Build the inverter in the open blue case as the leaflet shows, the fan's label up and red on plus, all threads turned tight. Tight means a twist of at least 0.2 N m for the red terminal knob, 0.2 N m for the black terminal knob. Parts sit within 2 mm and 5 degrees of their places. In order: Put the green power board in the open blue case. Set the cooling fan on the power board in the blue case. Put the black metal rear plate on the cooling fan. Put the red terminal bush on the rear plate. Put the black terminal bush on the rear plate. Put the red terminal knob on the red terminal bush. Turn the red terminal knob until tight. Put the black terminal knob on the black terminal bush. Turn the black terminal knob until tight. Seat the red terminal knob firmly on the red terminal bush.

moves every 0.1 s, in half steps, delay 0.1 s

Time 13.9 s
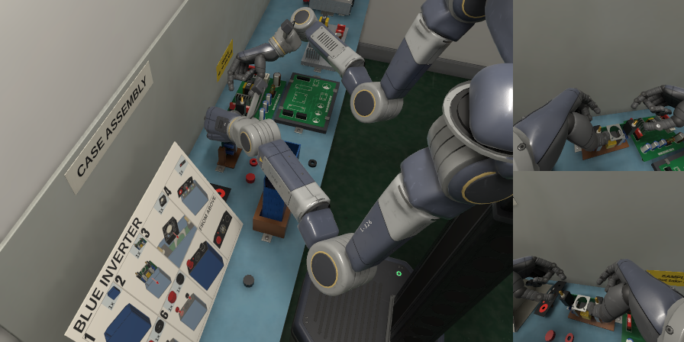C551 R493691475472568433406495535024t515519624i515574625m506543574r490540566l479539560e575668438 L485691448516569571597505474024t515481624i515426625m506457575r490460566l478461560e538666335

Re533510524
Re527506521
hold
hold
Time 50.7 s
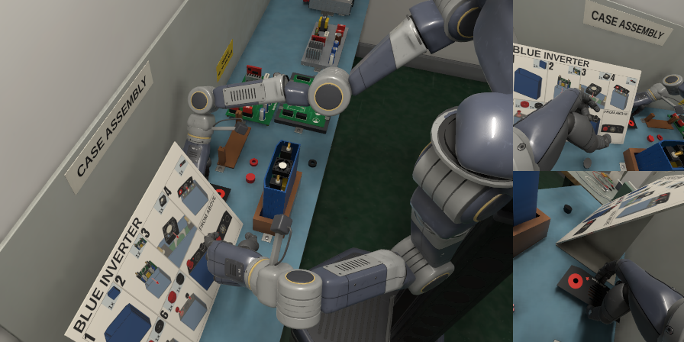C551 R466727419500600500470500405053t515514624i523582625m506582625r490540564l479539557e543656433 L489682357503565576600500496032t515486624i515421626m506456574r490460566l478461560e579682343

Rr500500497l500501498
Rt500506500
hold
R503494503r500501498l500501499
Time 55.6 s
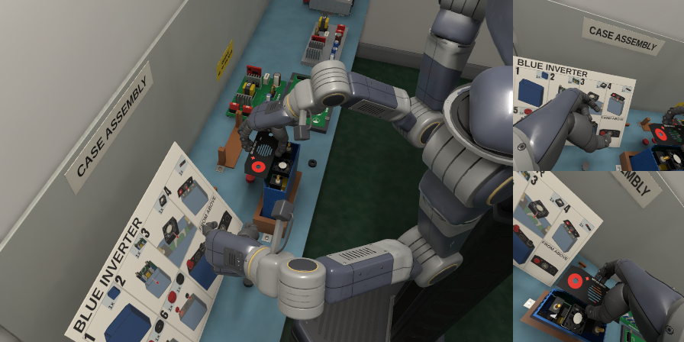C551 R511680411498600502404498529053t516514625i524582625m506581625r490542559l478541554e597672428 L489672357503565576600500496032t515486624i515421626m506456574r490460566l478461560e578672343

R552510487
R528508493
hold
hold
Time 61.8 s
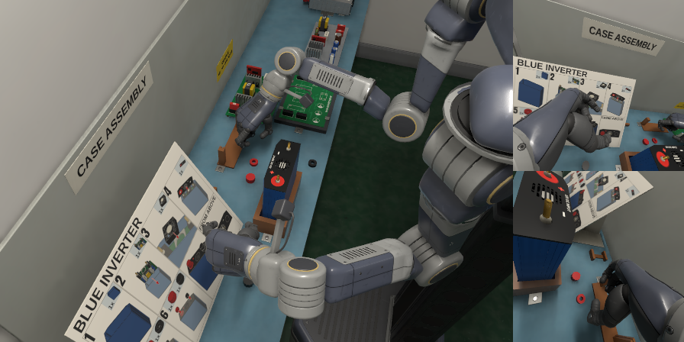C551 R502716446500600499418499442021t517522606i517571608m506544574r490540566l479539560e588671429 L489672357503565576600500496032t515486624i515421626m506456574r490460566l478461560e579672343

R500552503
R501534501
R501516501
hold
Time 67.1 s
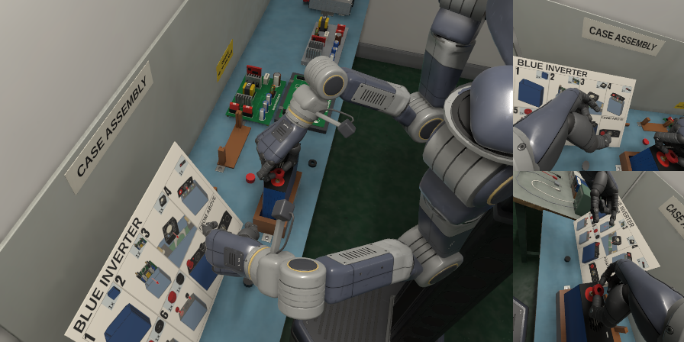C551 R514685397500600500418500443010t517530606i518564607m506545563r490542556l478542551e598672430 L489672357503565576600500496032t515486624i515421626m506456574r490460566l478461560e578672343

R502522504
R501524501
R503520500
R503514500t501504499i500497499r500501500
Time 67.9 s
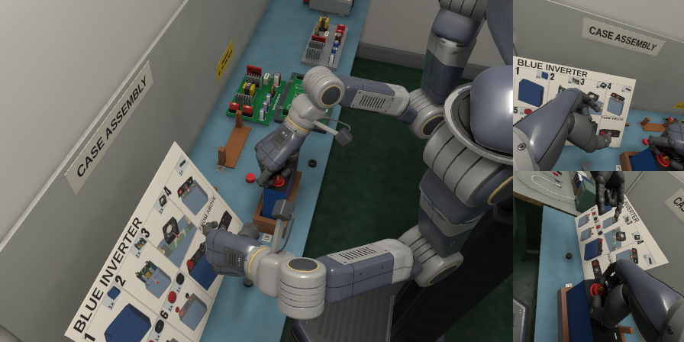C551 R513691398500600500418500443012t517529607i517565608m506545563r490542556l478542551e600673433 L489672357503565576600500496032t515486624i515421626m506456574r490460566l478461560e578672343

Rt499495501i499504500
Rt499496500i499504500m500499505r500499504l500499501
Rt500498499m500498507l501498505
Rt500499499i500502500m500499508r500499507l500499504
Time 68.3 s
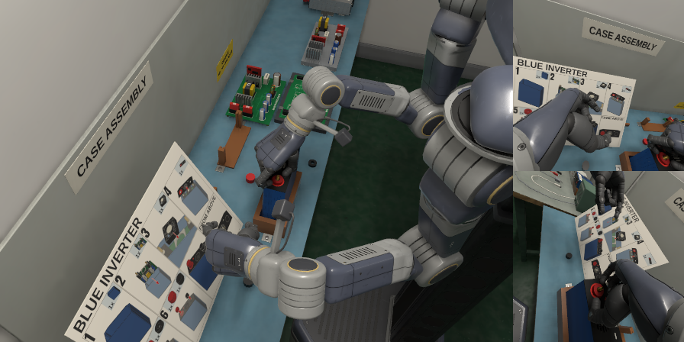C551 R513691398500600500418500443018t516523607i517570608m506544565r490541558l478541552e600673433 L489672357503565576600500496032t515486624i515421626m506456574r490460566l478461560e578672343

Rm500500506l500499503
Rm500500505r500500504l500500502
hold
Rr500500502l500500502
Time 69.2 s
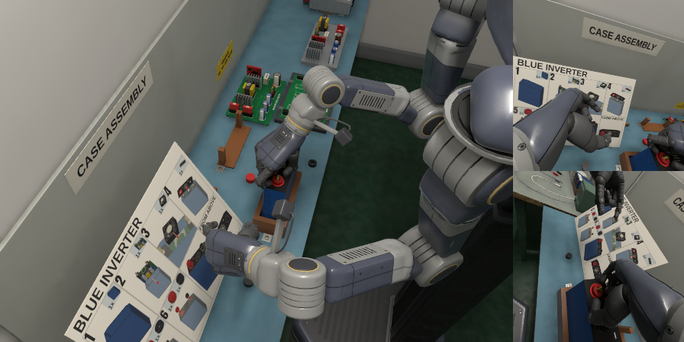C551 R513688398500600500418500443020t517522606i517571608m506543574r490540566l478540559e599673432 L489672357503565576600500496032t515486624i515421626m506456574r490460566l478461560e578672343

R524434516500492500500
R545444527500488500500
R566472543500486500500
R581502556500484500500
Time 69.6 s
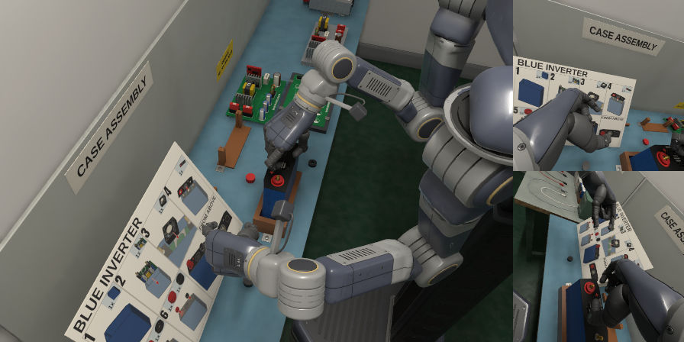C551 R522677403500600500423500437020t517522606i517571608m506543574r490540566l479539560e600673433 L489672357503564576600500496032t515486624i515421626m506456574r490460566l478461560e578672343

R586524563499482499500
R582538562499484499500e598476609
R574548561500484500500
R569556561500484500500
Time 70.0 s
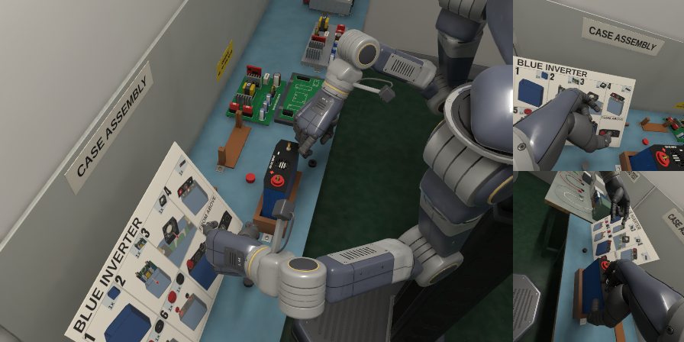C551 R539685416500600500431500427020t517522606i517571608m506543574r490540566l479539560e621668456 L489672357503565576600500496032t515486624i515421626m506456574r490460566l478461560e578672343

R560564562500484500500
R553570561500484500500
R542576561500484500500
R528580562500484500500
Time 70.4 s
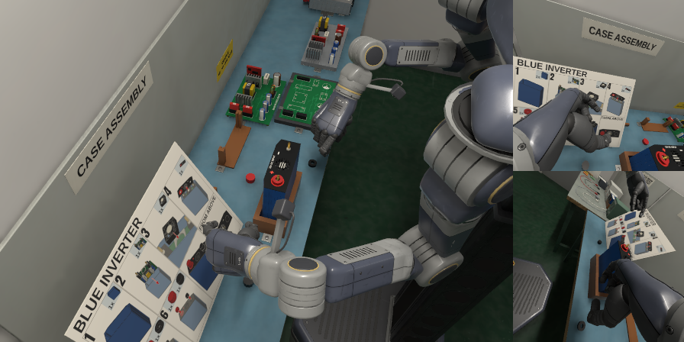C551 R551700430500600500441499420020t517522606i517571608m506543574r490540566l479539560e639656467 L489672357503565576600500496032t515486624i515421626m506456574r490460566l478461560e578672343

R508584560500484500500
R489586554500484500500
R470576543501486499500e453526504
R461562532501488499500e443530500
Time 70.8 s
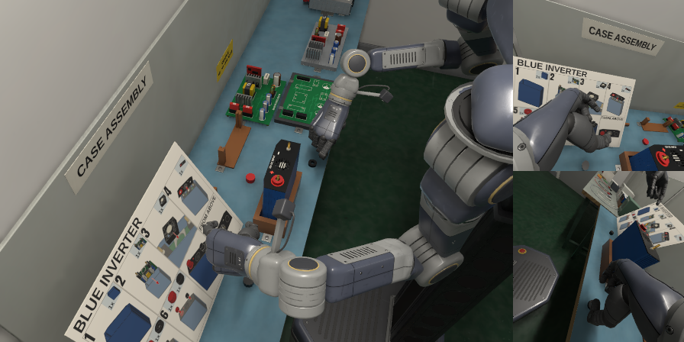C551 R549718442500600499450500413020t517522606i517571608m506543574r490540566l479539560e634657469 L489671357503565576600500496032t515486624i515421626m506456574r490460566l478461560e578672343

R464542519501490501500
R474524509501494501500
R487510502
hold
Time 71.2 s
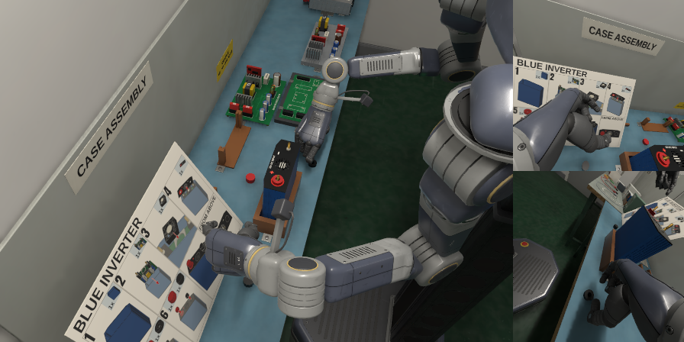C551 R543725445500600500454500411020t517522606i517571608m506543574r490540566l479539560e626661468 L489672357503565576600500496032t515486624i515421626m506456574r490460566l478461560e579672343

hold
hold
R501518501
R500536500
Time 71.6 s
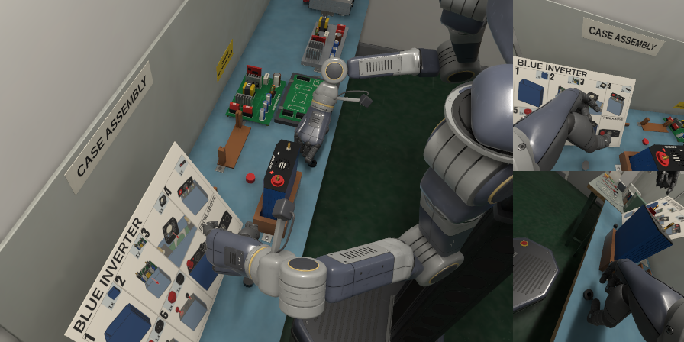C551 R543726445500600500454500411020t517522606i517571608m506543574r490540566l479539560e626662467 L489672357503565576600500496032t515486624i515421626m506456574r490460566l478461560e578672343

R501540499
R501536499
R501528499
R503522500
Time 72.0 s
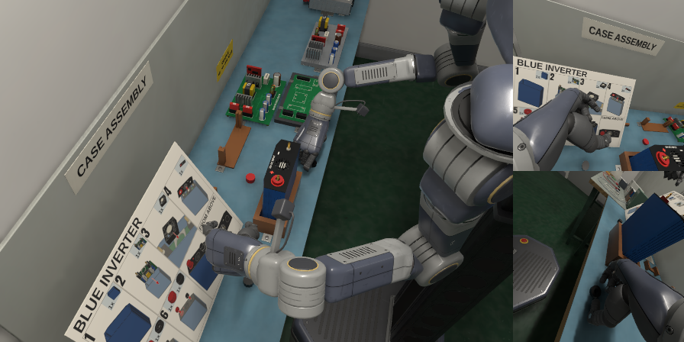C551 R542734445500600500454500411020t517522606i517571608m506543574r490540566l479539560e625663466 L489672357503565576600500496032t515486624i515421626m506456574r490460566l478461560e578672343

R501512501
hold
R503502500501498501500
Rt500504500i500497501
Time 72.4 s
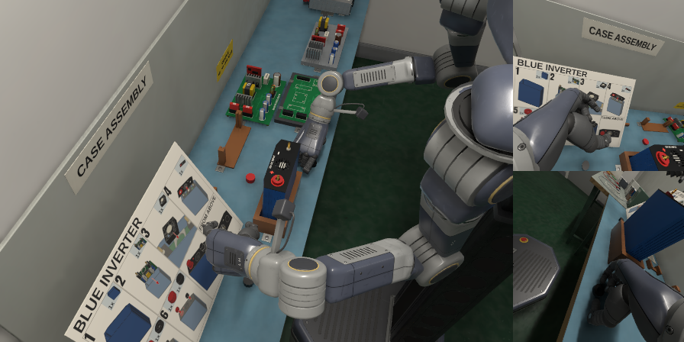C551 R542736445500600500455500411020t517522606i517571607m506543574r490540566l479539560e624663465 L489672357503565576600500496032t515486624i515421626m506456574r490460566l478461560e578672343

R501500501500500500500t501511500i501490501
Rt500502500i500498500
R503502500t500503499i500497499m500500497r500500497l500500498
Rt500502499i500498499l501500497
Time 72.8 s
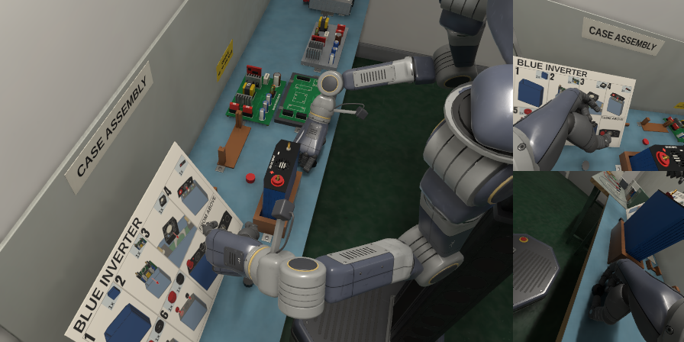C551 R542736445500600500455500411012t517528606i518566607m506543573r490540565l479539559e624663465 L489672357503565576600500496032t515486624i515421626m506456574r490460566l478461560e578672343

Rm500500497r500500497
Rt501503499m500500497r500500497l501501497
Rt501504499i501496499m500500497r500500497
Rm500500497r500500497l500500498
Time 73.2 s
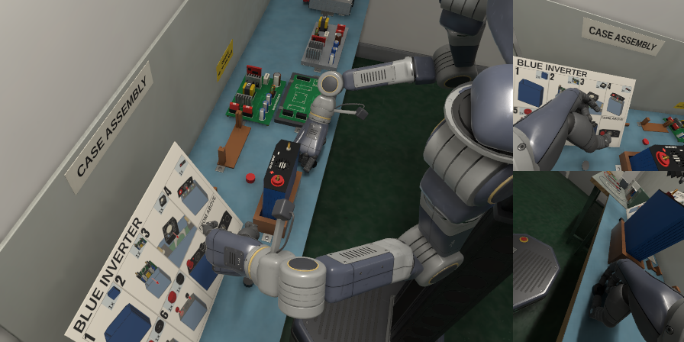C551 R542736445500600500455500411009t517530605i518565607m506543569r491540561l479540555e624663465 L489672357503565576600500496032t515486624i515421626m506456574r490460566l478461560e578672343

Rm500500497r500500497l500500498
Ri500496499m500500497l500500498
Rm500500497r500501498l500501498
Rt500504499m500500497r499501498l500501498e500510479
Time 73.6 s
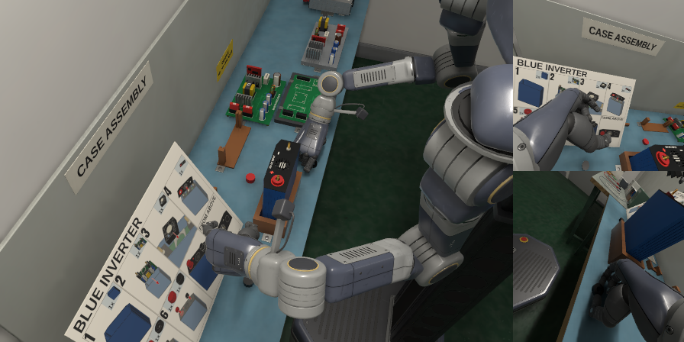C551 R542736445500600500455500411009t518530606i518564607m507543565r491540558l479540553e624663465 L489672357503565576600500496032t515486624i515421626m506456574r490460566l478461560e578672343

Rm500501498e499518453
Re495520442
Ri501495499m500501499r500501499l500501499e492518442
Re490516445
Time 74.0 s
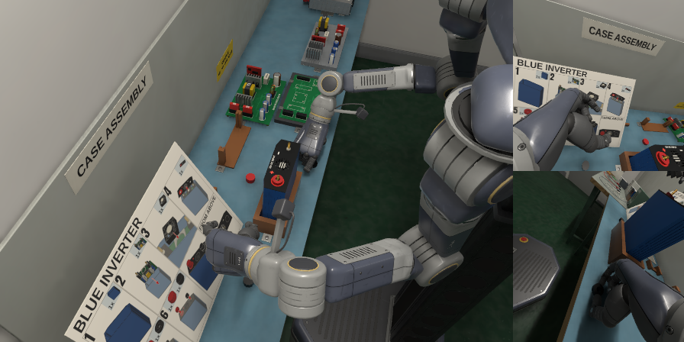C551 R542736445499600500455500411009t517530606i518564607m506544563r490541557l479541551e624667454 L489672357503565576600500496032t515486624i515421626m506456574r490460566l478461560e578672343

Re487514451
Rr500502499e486510455
Re486508461
Re487508464
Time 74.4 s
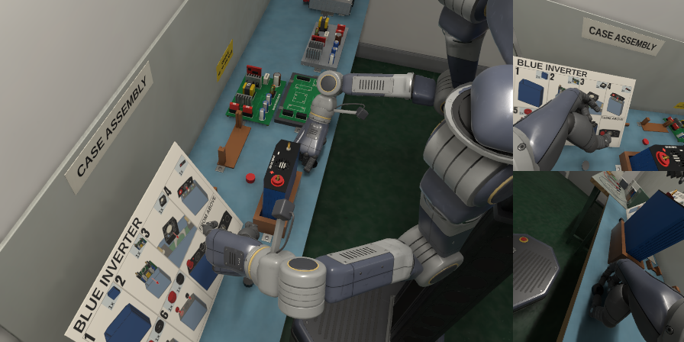C551 R542736445499600500455500411009t517530606i518564607m506545563r490542556l478542551e622669447 L489672357503565576600500496032t515486624i515421626m506456574r490460566l478461560e578672343

Re488506468
Re489504474
Re489504477
Re490502478
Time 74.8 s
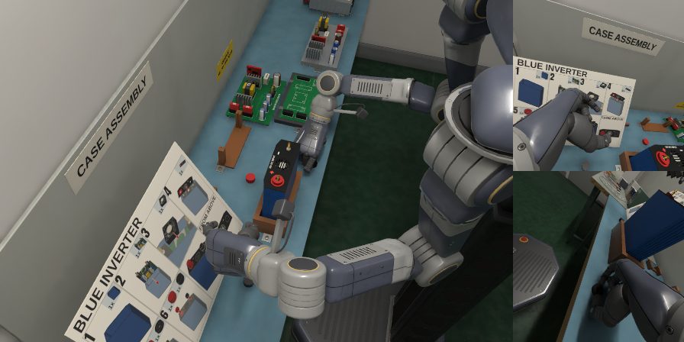C551 R542736445500600500455500411009t517530606i518564607m506545563r490543556l478542551e618671439 L489672357503565576600500496032t515486624i515421626m506456574r490460566l478461560e578672343

Re490502481
Re490502481
hold
Re492500485
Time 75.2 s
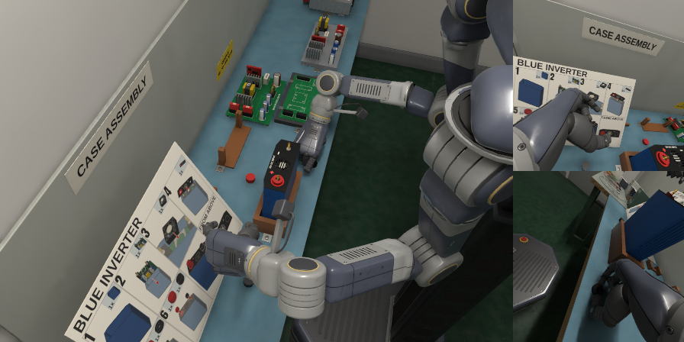C551 R542735445500600500455500411009t517530606i518564607m506545563r490543556l478542551e616671435 L489672357503565576600500496032t515486624i515421626m506456574r490460566l478461560e578672343

hold
Re491500484
R503498500
R503490500
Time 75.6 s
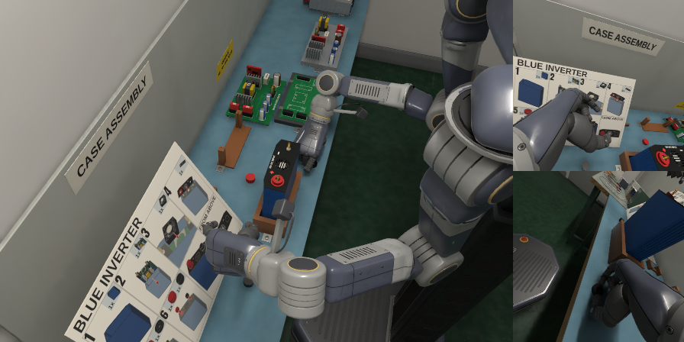C551 R542735445500600500455500411009t517530606i518564607m506545563r490543556l478542551e615671432 L489672357503565576600500496032t515486624i515421626m506456574r490460566l478461560e578672343

R501474499t500503499i500496499
R500458500t500501499i500498499m500500501r500500501l500500501
R500442497m500500503r500499503l500499502
R498420496m500499504l501499503
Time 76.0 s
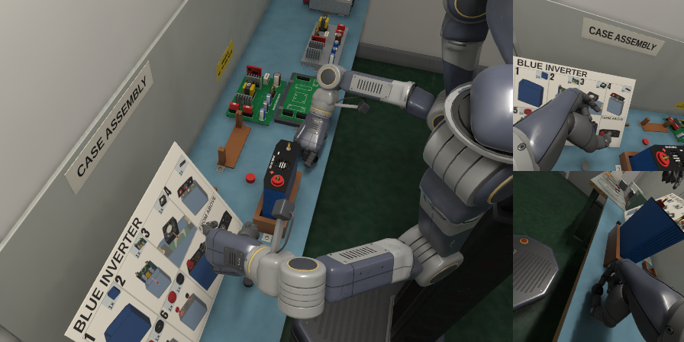C551 R542727445499600500455500411009t517530606i518564608m506545564r490543557l478541552e616671432 L489672357503565576600500496032t515486624i515421626m506456574r490460566l478461560e578672343

R495406490r500499503
R491402486
R486402482
R482404478t500502499i501496498
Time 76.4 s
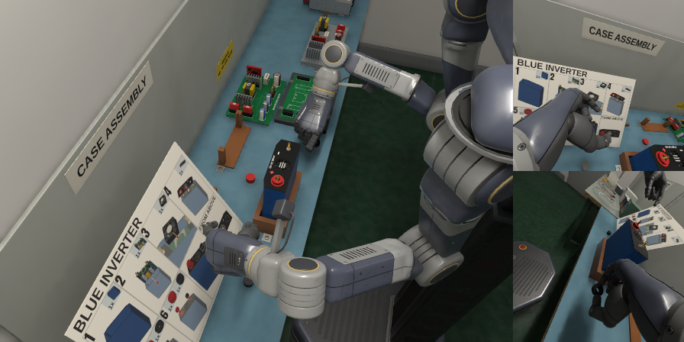C551 R540706442499600500455500411009t517530606i518564608m506544567r490542560l479541554e614671433 L489672357503565576600500496032t515486624i515421626m506456574r490460566l478461560e578672343

R476408473m500501499r500500499
R471410466t500503499i501495498l500500499
R463418457m500501498r499501498l500501498
R457428449t499502500i500497499
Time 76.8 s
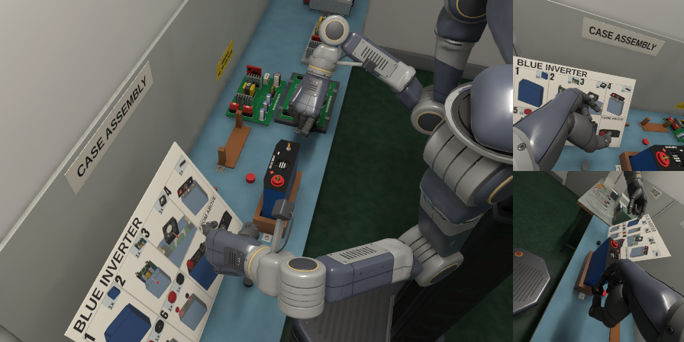C551 R534689436499600500455500411009t517530606i518564607m506545566r490542559l479541553e607672436 L489672357503565576600500496032t515486624i515421626m506456574r490460566l478461560e578672343

R451448443
R447476439t500501499m500499501r500500501l500499501
R455504449m500499502r500499502
R474526469l501499502
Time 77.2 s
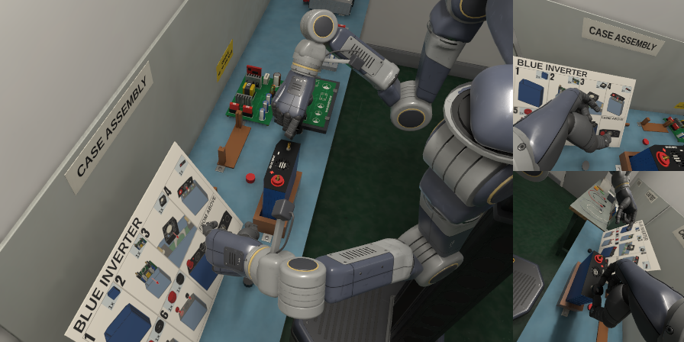C551 R522681423500600501455501411009t517530606i518564607m506544566r490542559l478541553e592672439 L489672357503565576600500496032t515486624i515421626m506456574r490460566l478461560e578672343

R491530486
Rm500500501
R501504501
R501500501
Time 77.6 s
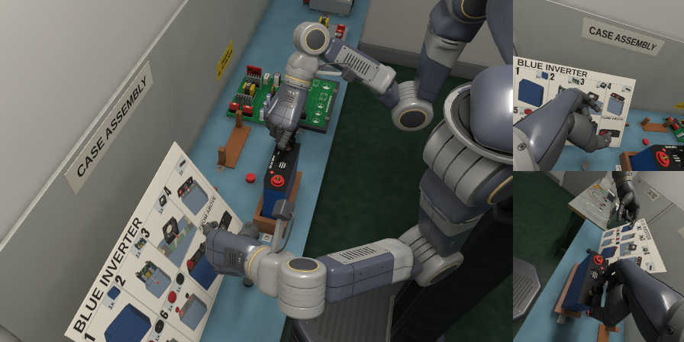C551 R521684421500600500455500411009t517530606i518564607m506544567r490542560l479540554e594672439 L489672357503565576600500496032t515486624i515421626m506456574r490460566l478461560e579672343

hold
R500502500
R499506501
R499510501
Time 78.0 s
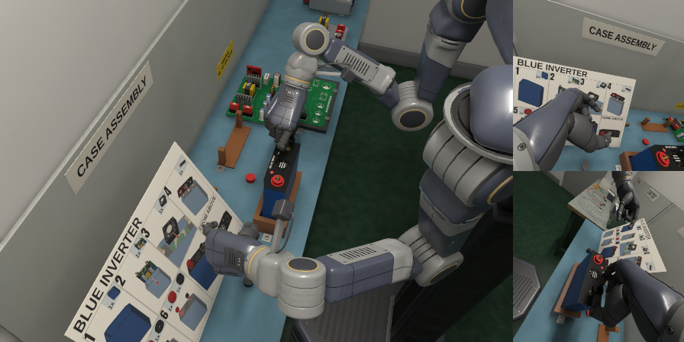C551 R520685421500600500455500411009t517530606i518564607m506544567r490542560l479540554e594672439 L489672357503565576600500496032t515486624i515421626m506456574r490460566l478461560e579672343

R501516501
R501522501
R501522501
R503516500
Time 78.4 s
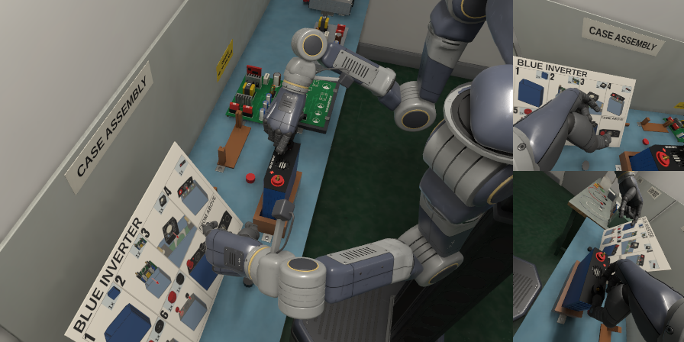C551 R520690422500600500455500411009t517530606i518564607m506544567r490542560l479540554e596673439 L489672357503565576600500496032t515486624i515421626m506456574r490460566l478461560e578672343

R503512500
R501508499i500499500
Rt500501500i500499500
Rt500498500i500501500
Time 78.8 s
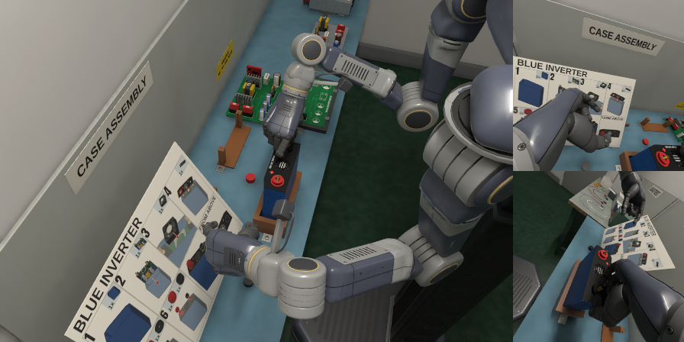C551 R520691421500600500455500411009t517530606i518564607m506544567r490542560l479540554e597673439 L489672357503565576600500496032t515486624i515421626m506456574r490460566l478461560e578672343

Rt500497500i500503500
Rt499495501i499504500
R501500501t499494501i499506500m500500501r500500501l500500501
Ri499506500m500500504r500499503l500500502
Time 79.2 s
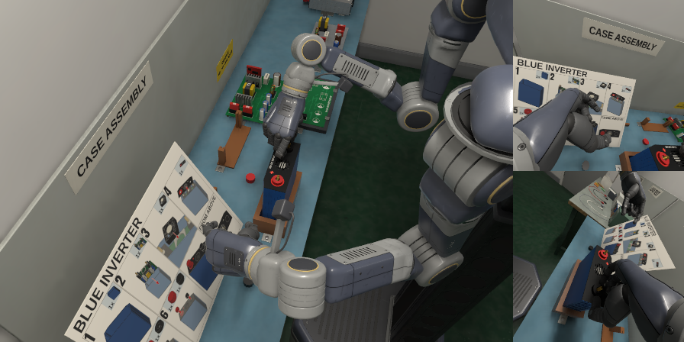C551 R520691421500600500455500411016t517525607i517568607m506544568r490541560l479540554e597673439 L489672357503565576600500496032t515486624i515421626m506456574r490460566l478461560e578672343

Rt500496500i499505501m500500505r500498503
Rm500500505r500498503l500500502
Rr500500502l500500502
Rm500500502r500501503l501499503
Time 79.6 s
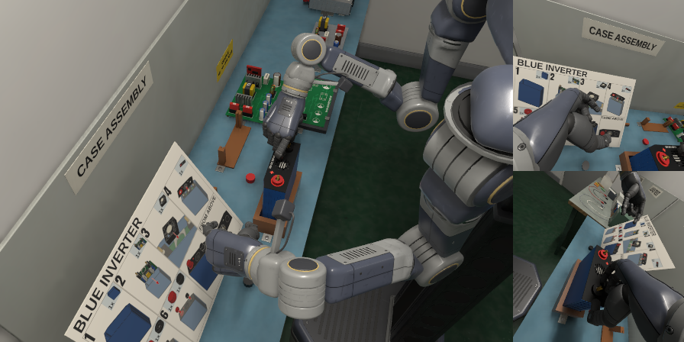C551 R520691421500600500455500411021t517522607i517572607m506544573r490539563l478540557e597673439 L489672357503565576600500496032t515486624i515421626m506456574r490460566l478461560e578672343

Rt500503499i500498500m499500500r500501501l501499502
Rt501506499i501495499m500500497r500501498l501500498
R503494500t500505499i500496499r500500498l500500498
R503478500t500501500i500499500m500500499l500500499
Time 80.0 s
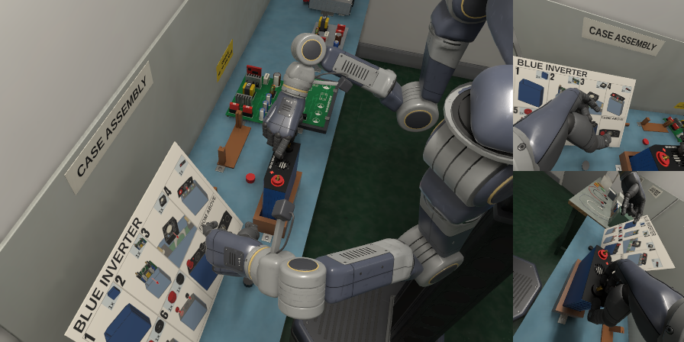C551 R520691421500600500455500411015t517526606i517568606m506544571r490541563l479540557e597673439 L489672357503565576600500496032t515486624i515421626m506456574r490460566l478461560e578672343

R501464499t499495501i499504501m500500502r500500502l500500502
R503460500t499494501i499505501m500500503r500500502
R503468500r500500502
R501482501t500498500l500500501
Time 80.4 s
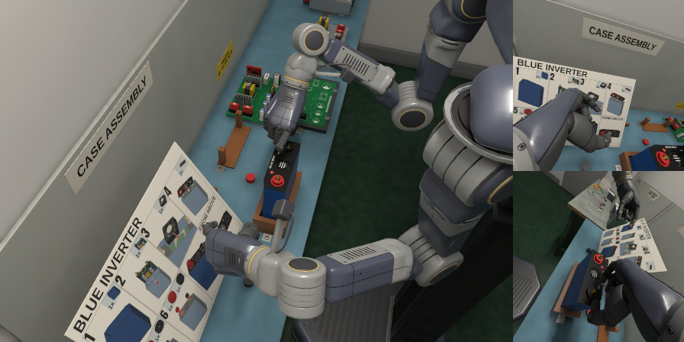C551 R520684421499600500455500411022t516521607i517572607m506544574r490540565l479540559e593672439 L489672357503565576600500496032t515486624i515421626m506456574r490460566l478461560e578672343

Ri500501500
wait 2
Rt500499501i500501502m500500501
Rt501496507i500507509m499501509
Rt501486515i501518516m498512532
